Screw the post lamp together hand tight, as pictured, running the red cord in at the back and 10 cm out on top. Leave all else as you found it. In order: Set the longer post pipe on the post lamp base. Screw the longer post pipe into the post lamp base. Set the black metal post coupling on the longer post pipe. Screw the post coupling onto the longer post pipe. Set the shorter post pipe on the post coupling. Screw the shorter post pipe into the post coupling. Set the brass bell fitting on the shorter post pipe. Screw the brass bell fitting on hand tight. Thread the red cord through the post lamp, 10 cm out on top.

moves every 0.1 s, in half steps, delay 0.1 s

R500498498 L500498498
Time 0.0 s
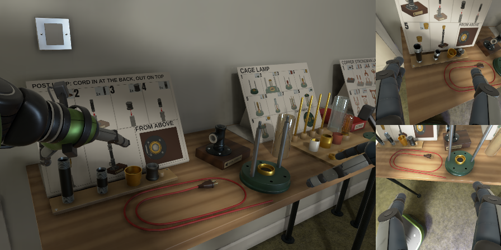C522 R578573377451570551573502568126t500425646i512574647m488574647e591524279 L455566374493566575597486522126t500575645i512426647m488426647e470528247

R500492498 L500492498
R500478498e500482502 L500478498e498482502
R500460498e500464502 L500460498e498464502
R500444498e500448502 L500444498e498448502
R500440498e500442502 L500440498e498442502
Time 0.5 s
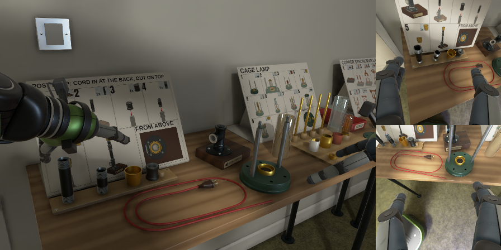C522 R578570377451571551573502568126t500425646i512574647m488574647e591523279 L455563374493566575597486522126t500575645i512426647m488426647e470526247

R500444498e500440502 L500444498e498442502
R500460498e500454502 L500460498e498454502
hold
hold
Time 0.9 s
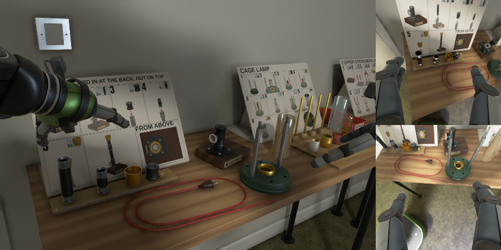C522 R578562377451570551573502568126t500425646i512574647m488574647e591514279 L455555374493566575597486522126t500575645i512426647m488426647e470518247

R500496498
hold
hold
R495494495493510504500t500505500i500495500m500495500 L492498490497490495500t500495500i500505500m500505500
R488490492483520508500t500512500i500488500m500488500 L482500483492478490500t500488500i500512500m500512500
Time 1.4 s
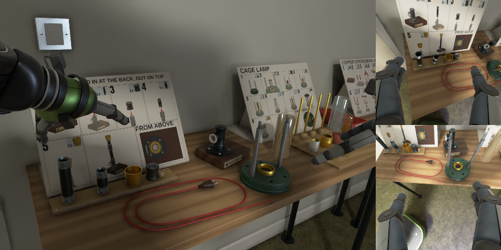C522 R578561377451571551573502568126t500425646i512574647m488574647e591512279 L455554374493566575597486522126t500575645i512426647m488426647e470516247

R479484488472536512500i500489500m500489500 L468502474484464481500t500488500i500512500m500512500
R470478486463546516500t500511499i500490499m500490499 L458502468479452476500t500489500i500511500m500511500
R466474485455556520500t500511499i500490499m500490499 L449502460473440471500t500489500i500511500m500511500
R462472484447564521500t500511500i500489500m500489500 L441502455471432467500t500489500i500511500m500511500
